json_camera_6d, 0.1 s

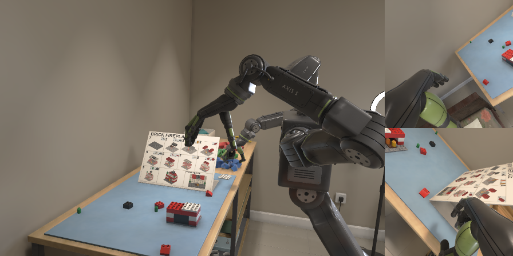R 217 188 1595, 5 98 18, -100 4 4, 33, tips 15 14 110, 15 80 110, 6 43 74, -10 40 66, -21 39 59. L 52 41 815, -3 98 18, 96 8 -28, 96, tips 15 12 123, 21 -106 124, 4 -106 125, -13 -107 122, -28 -104 102. Base. Camera 1410, 3 -98 -18
{"right": {"position": [0.217, 0.188, 1.595], "rotation": [-0.035, 0.178, -0.983, -0.998, 0.041, 0.042], "gripper": 0.033, "thumb": [0.015, 0.014, 0.110], "index": [0.015, 0.080, 0.110], "middle": [0.006, 0.043, 0.074], "ring": [-0.010, 0.040, 0.066], "little": [-0.021, 0.039, 0.059]}, "left": {"position": [0.052, 0.041, 0.815], "rotation": [0.292, -0.161, 0.943, 0.956, 0.079, -0.282], "gripper": 0.096, "thumb": [0.015, 0.012, 0.123], "index": [0.021, -0.106, 0.124], "middle": [0.004, -0.106, 0.125], "ring": [-0.013, -0.107, 0.122], "little": [-0.028, -0.104, 0.102]}, "base": [0.000, 0.000, 0.000]}

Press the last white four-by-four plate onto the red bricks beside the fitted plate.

{"right": {"position": [0.240, 0.186, 1.623], "rotation": [0.140, 0.180, -0.974, -0.989, 0.061, -0.131], "gripper": 0.033, "thumb": [0.015, 0.014, 0.109], "index": [0.015, 0.081, 0.111], "middle": [0.006, 0.043, 0.074], "ring": [-0.010, 0.040, 0.066], "little": [-0.021, 0.039, 0.059]}, "left": {"position": [0.052, 0.041, 0.815], "rotation": [0.292, -0.162, 0.943, 0.956, 0.078, -0.283], "gripper": 0.096, "thumb": [0.015, 0.012, 0.123], "index": [0.021, -0.106, 0.124], "middle": [0.004, -0.106, 0.125], "ring": [-0.013, -0.107, 0.122], "little": [-0.028, -0.104, 0.102]}, "base": [0.000, 0.000, 0.000]}
